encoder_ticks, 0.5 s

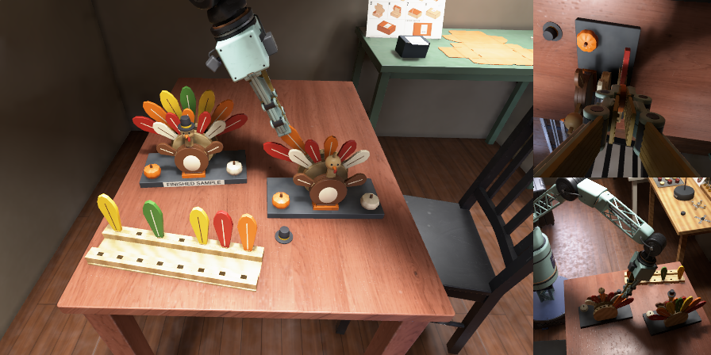R joints 44 48 69 -17 82 -40, 573 -663 208, -42 -1 -91, 2 -100 0, 6. Torso joints 6. Base. Camera 608 4 616, 0 -76 -65, -100 -1 2
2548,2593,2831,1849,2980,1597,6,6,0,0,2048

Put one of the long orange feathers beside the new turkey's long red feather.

2550,2591,2845,1847,2968,1599,24,6,0,0,2048
